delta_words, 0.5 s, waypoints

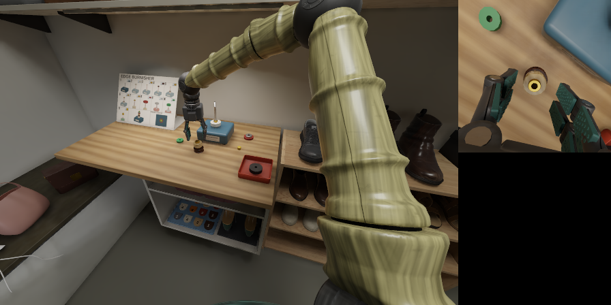R -153 412 706, 1 100 0, 100 -1 3, 62. Head -27 36. Camera 502, 0 59 81, 100 0 0

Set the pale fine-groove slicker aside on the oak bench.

R right 1 down 42 close 12
